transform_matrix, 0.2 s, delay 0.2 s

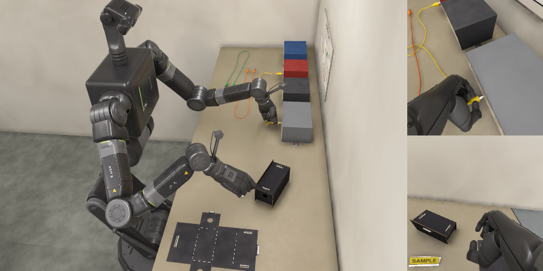R 468 -289 174, 15 40 -91, 94 -34 0, 12, tips 17 28 106, 18 66 107, 6 44 74, -10 40 66, -22 39 60. L 574 257 23, 36 -45 -82, -5 -88 47, 0, tips 18 -37 106, 18 -58 108, 6 -45 63, -10 -43 56, -22 -42 51. Base. Camera 559 -1169 1112, -18 76 -63, 98 18 -7
right matrix: 0.309 0.940 0.146 0.468 0.852 -0.342 0.398 -0.289 0.423 0.001 -0.906 0.174; gripper: 0.012; thumb: 0.017 0.028 0.106; index: 0.018 0.066 0.107; middle: 0.006 0.044 0.074; ring: -0.010 0.040 0.066; little: -0.022 0.039 0.060
left matrix: 0.932 -0.049 0.358 0.574 0.127 -0.883 -0.452 0.257 0.338 0.467 -0.817 0.023; gripper: 0.000; thumb: 0.018 -0.037 0.106; index: 0.018 -0.058 0.108; middle: 0.006 -0.045 0.063; ring: -0.010 -0.043 0.056; little: -0.022 -0.042 0.051
base: 0.000 0.000 0.000

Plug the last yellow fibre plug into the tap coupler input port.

right matrix: 0.310 0.940 0.144 0.469 0.852 -0.342 0.397 -0.289 0.422 0.000 -0.906 0.173; little: -0.021 0.039 0.059
left matrix: 0.931 -0.053 0.361 0.580 0.125 -0.883 -0.453 0.254 0.343 0.467 -0.815 0.025; thumb: 0.023 -0.063 0.086; index: 0.025 -0.032 0.087
